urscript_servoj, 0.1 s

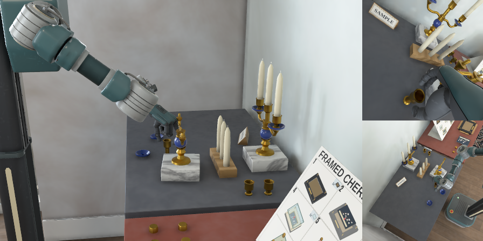R joints 52 6 -97 94 19 -102 117, 431 99 73, 0 -2 -100, 90 -43 1, 46, tips 15 17 125, 24 77 125, 6 77 125, -10 41 66, -22 39 60. Torso joints 826. Base. Camera 341 -1331 671, 9 93 -34, 99 -10 -1
servoj([0.9113, 0.1078, -1.6903, 1.6476, 0.3233, -1.7816, 2.0347])
rq_move(133)
set_thumb([0.015, 0.017, 0.125])
set_index([0.024, 0.077, 0.125])
set_middle([0.006, 0.077, 0.125])
set_ring([-0.010, 0.041, 0.066])
set_little([-0.022, 0.039, 0.060])
set_torso([0.826])
set_base([0.000, 0.000, 0.0000])

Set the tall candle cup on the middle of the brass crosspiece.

servoj([0.8943, 0.1069, -1.6989, 1.6236, 0.3059, -1.7571, 2.0385])
rq_move(134)
set_thumb([0.015, 0.016, 0.125])
set_middle([0.007, 0.077, 0.125])
set_little([-0.021, 0.039, 0.060])
set_base([0.000, 0.000, 0.0006])
